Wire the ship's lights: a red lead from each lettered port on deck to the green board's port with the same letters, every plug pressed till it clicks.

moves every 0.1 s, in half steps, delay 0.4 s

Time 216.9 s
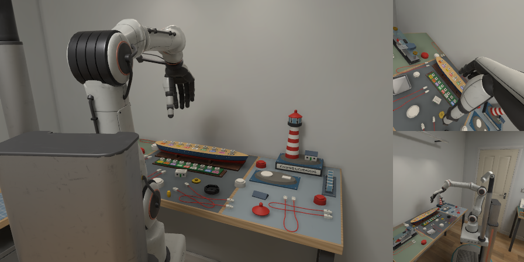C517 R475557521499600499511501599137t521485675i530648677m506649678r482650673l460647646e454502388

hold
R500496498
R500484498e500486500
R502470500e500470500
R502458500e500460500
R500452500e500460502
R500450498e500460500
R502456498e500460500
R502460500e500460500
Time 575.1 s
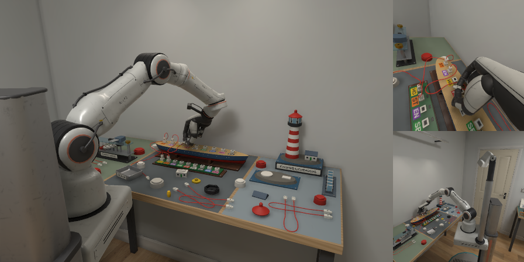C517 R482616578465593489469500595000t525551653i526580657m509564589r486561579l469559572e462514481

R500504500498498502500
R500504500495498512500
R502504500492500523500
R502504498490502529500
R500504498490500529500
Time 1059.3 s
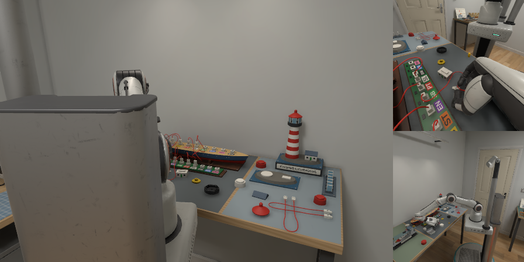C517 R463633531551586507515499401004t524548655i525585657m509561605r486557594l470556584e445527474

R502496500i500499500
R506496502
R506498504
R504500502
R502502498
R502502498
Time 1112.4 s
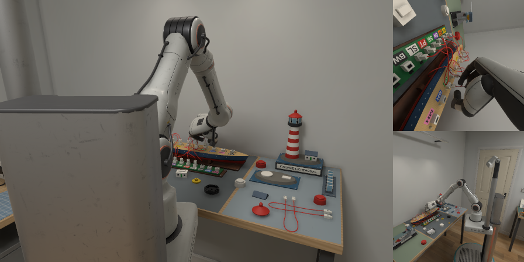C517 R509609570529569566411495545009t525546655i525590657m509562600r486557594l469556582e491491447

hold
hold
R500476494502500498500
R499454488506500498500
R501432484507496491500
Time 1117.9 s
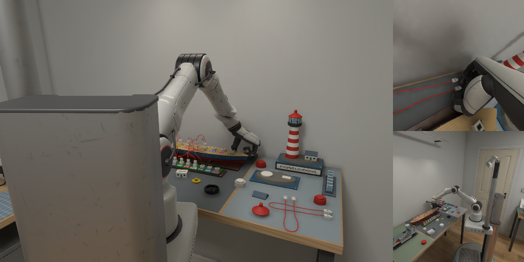C517 R554634568491599509596506527011t525544654i525590657m509562606r486557594l470555584e496515466

Rt500503499i501497498m500500497r500500497l500501498
Rt500503499i501496499m500499495r500500496l501500496
Rr500500496l501501496
Ri500498500m500500495r500500496l501501496
Rt500502500i500498500m500500495r500500496l500501497
Rm500500496r500501496l500501497
Rt499502500i500498500m500500496r500501496l500501497
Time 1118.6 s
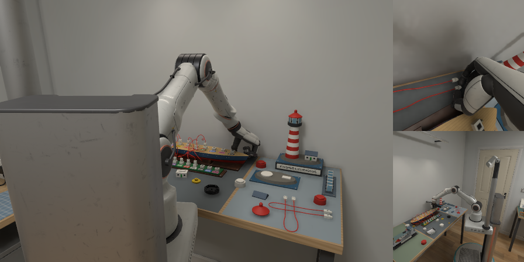C517 R554634568492599508596506528005t525548653i526586655m509561602r486557591l470556581e496515466

Rt499502499i500498499m500501496r500501496l500501497
Rt499503499i500497499r500501497
Ri500498500m500502498r499502498
Rt500500501m500501500r499502500
Ri500500501m500500502r500501502l501499502
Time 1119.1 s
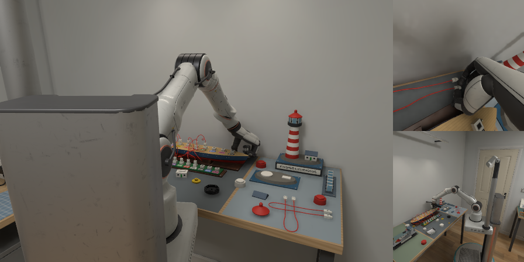C517 R554634568492599508596505528003t525549654i526584656m509561595r486558584l469558576e496515466

Rm500499504r500499503l501499503
Rr500499502
R498500500m500500499r500500499l500501499
R498500502r500501498l500501498
R498500504t500498500i500501500m500501498r500501498
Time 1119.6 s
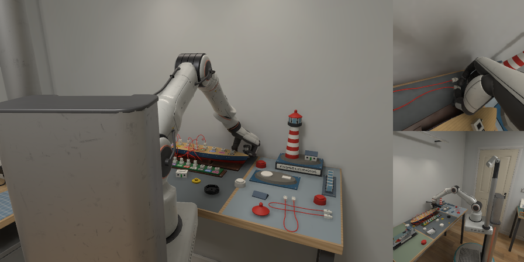C517 R554634568492599508596505528001t525551654i526583656m509563594r486559584l470558576e496515466

R496500504t500497500i500503500m500501499l500500499
hold
hold
R500498500i499502500
hold
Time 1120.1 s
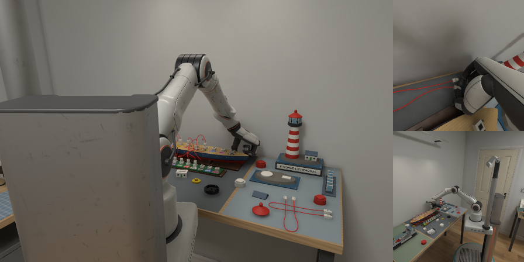C517 R554634569492599509596505528002t525550654i526583656m509563593r486560583l469558575e496515466

hold
hold
hold
Rt500503500i500499501m500499513r500498511l501497510
Rt499505500i500497501
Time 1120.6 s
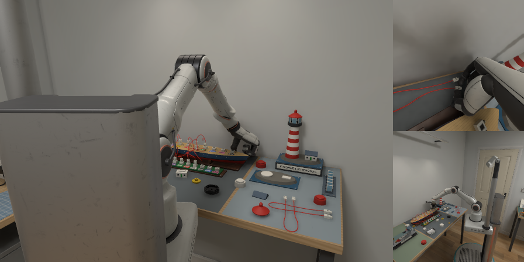C517 R554634569492599508596505528006t525548654i525586655m509563593r486560583l469558575e496516466

Ri500496501l501499507
Ri501495500
Rt500499500i500499499
Rt501501499i500498498m500500497r500500497l500500498
Rt501504498i500497498m500499495r500500496l501500496
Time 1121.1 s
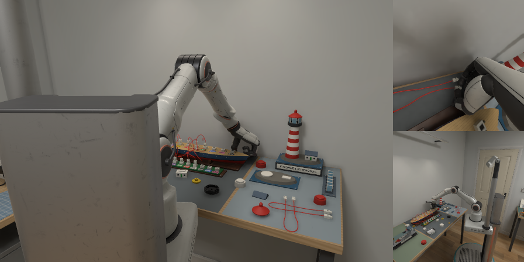C517 R554634569492599509596505528001t524551654i525585656m509562605r486557593l470555584e496516466

Rr500500496l501501496
Rt501505499i501496499m500500495r500500496l501501496
Rm500500495r500500496l501501496
Ri501495499m500500496r500501496
Ri501495498m500500496r500501496l500501497
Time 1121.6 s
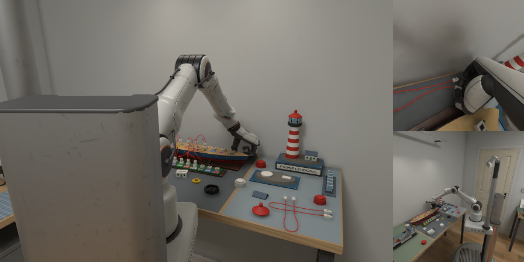C517 R554634569492599509596505528000t525552653i526582656m509562602r486558590l470556582e496516466

R500500498t500505498i501494498m500500496r499501496l500501497
Rm500500496r499501496l500501497
R500496498m500501496r499501497l500501497
R500490498
R500482498m500502498r500502498l500501499
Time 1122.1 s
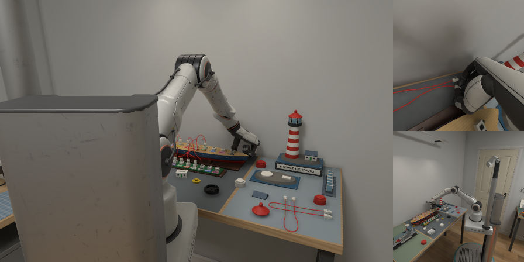C517 R554634569492599509596505528000t525553654i526582656m509562595r486558584l470557576e496516466

R498474498
R498466498
R500464498
R500476498
hold
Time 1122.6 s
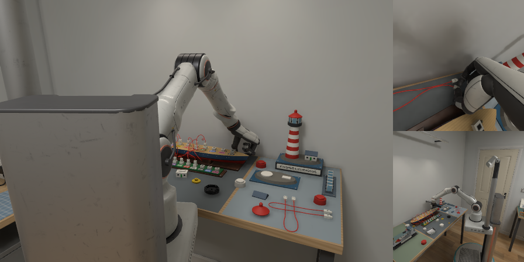C517 R554632569492599509596505528000t525553654i526581657m509563590r486560580l469559573e496515466

hold
hold
R500484496
R502466496
R502446494
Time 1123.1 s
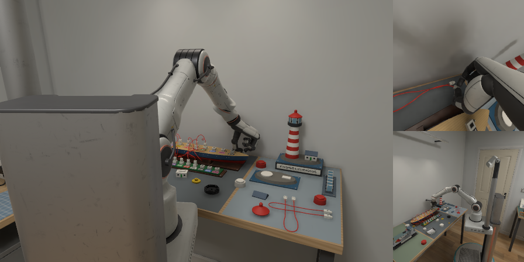C517 R554626569492599509596505528000t525553654i526581657m509564589r486561580l469559572e495511464

R502434494
R503416492
R505400492500500500500
R507390489502498496500
R509384487503498490500
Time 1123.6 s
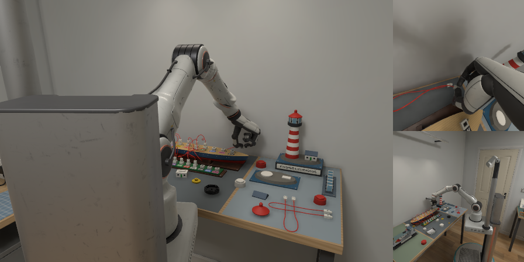C517 R554618569492599509596505528000t525553654i526581657m509564589r486561580l469559572e494508462

R509382485507496485500
R511384485509496483500
R513384485508496479500
R511384485508494477500
R511386483508494477500
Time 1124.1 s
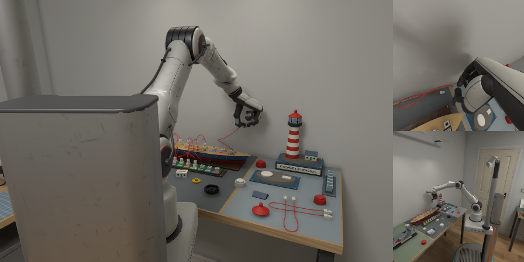C517 R556589567498599511596499529000t525553654i526581657m509564589r486561580l469559572e491496454

R512384479508496479500
R512386477509496481500
R514386475507496483500
R512390469503498490500
R509388461504500494500
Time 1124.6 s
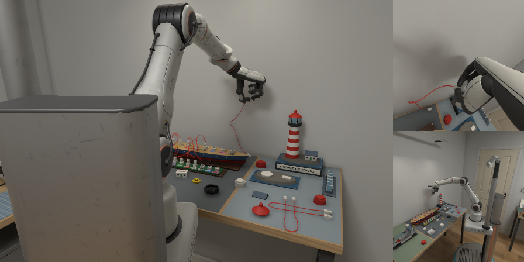C517 R561557563517596520592477533000t525553654i526581657m509564589r486561580l469559572e486484440

R500396444502504498500
R488410429500508502500
R471434414500512506500
R456458403500516506500
R446480398498520506500
